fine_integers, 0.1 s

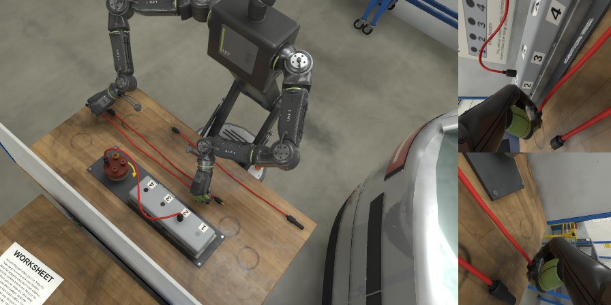R 500 -387 58, 0 -56 -83, 100 2 -1, 3, tips 15 33 123, 16 58 124, 7 44 64, -10 42 57, -22 41 52. L 497 222 57, 1 57 -82, -100 -3 -3, 1, tips 15 -34 123, 16 -56 125, 7 -45 63, -10 -43 56, -22 -42 51. Base. Camera 962 505 1369, -45 -23 -86, -63 77 12
50000,-38729,5844,18604,19107,-5768,290,1519,3344,12307,1603,5825,12437,684,4442,6353,-1023,4154,5687,-2164,4128,5157,49727,22151,5702,-19114,18286,5609,138,1486,-3444,12312,1613,-5625,12459,686,-4539,6297,-1017,-4260,5599,-2182,-4162,5108,0,0,0

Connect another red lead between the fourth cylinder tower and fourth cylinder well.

50164,-38589,9491,19548,20280,-4315,0,1937,5969,11180,2093,3222,11085,682,4493,6303,-1052,4182,5675,-2144,4177,5099,49864,22051,9256,-20433,18771,3934,0,1890,-6192,11129,2179,-2894,11034,681,-4484,6311,-1035,-4272,5587,-2123,-4098,5124,-12,16,2
